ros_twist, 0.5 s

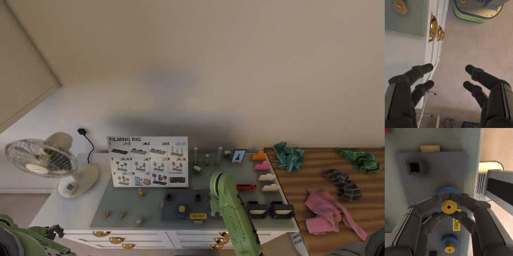R 348 -109 70, 0 0 -100, -100 0 0, 0, tips 19 -6 145, 18 7 144, -18 7 144, -18 -6 144. L 196 550 103, 0 0 -100, -99 -16 0, 59, tips 18 38 146, 18 -37 147, -18 -37 147, -18 37 147. Base. Camera 114 1 833, 72 0 -70, 0 -100 0

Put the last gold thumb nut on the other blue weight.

right_twist: {linear: {x: 0.004, y: 0.000, z: -0.036}, angular: {x: 0.00, y: -0.01, z: -0.01}}
right_gripper: {position: 0.000}
right_thumb: {thumb_x: 0.000, thumb_y: 0.000, thumb_z: 0.000}
right_index: {index_x: 0.000, index_y: 0.000, index_z: 0.000}
right_middle: {middle_x: 0.000, middle_y: 0.000, middle_z: 0.000}
right_ring: {ring_x: 0.000, ring_y: 0.000, ring_z: 0.000}
left_twist: {linear: {x: 0.000, y: 0.000, z: 0.000}, angular: {x: 0.00, y: 0.00, z: 0.00}}
left_gripper: {position: 0.058}
left_thumb: {thumb_x: 0.000, thumb_y: 0.000, thumb_z: 0.000}
left_index: {index_x: 0.000, index_y: 0.000, index_z: 0.000}
left_middle: {middle_x: 0.000, middle_y: 0.000, middle_z: 0.000}
left_ring: {ring_x: 0.000, ring_y: 0.000, ring_z: 0.000}
cmd_vel: {linear: {x: 0.000, y: 0.000}, angular: {z: 0.000}}
